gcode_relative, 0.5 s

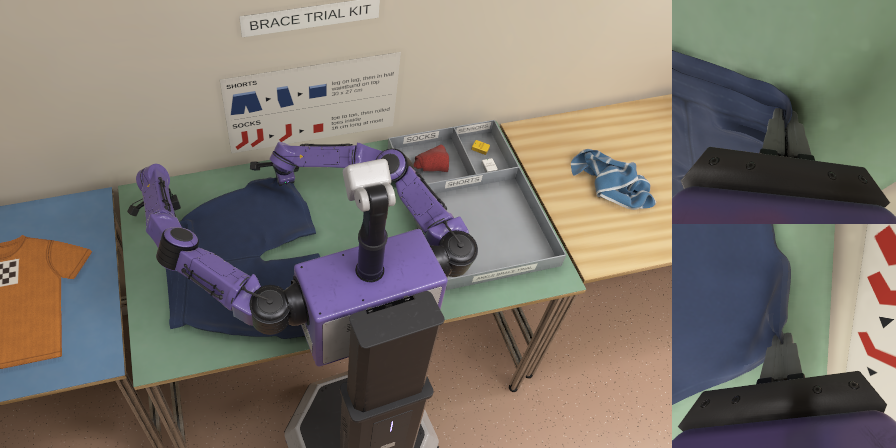R 653 51 64, 42 -2 -91, 91 -3 42, 3. L 606 419 21, -12 -7 -99, 99 1 -12, 8. Base. Camera -779 402 1770, 56 -21 -80, -34 -94 1

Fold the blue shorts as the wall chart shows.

T1 G91 G1 X-24.6 Y2.9 Z54.6 A0.0 B0.0 C0.0 S0.0
T2 G91 G1 X-6.7 Y4.9 Z26.0 A0.9 B-6.3 C-0.8 S7.2
